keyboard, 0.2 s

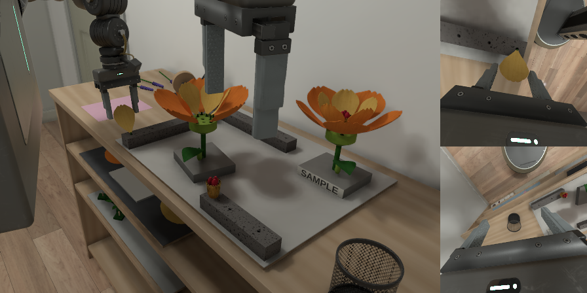R 17 128 337, 0 100 0, -37 0 93, 110. L -264 386 925, 7 99 -9, -79 0 -61, 65. Base. Camera 1371, 0 47 88, 100 -1 0

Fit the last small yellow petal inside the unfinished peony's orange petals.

L> f4
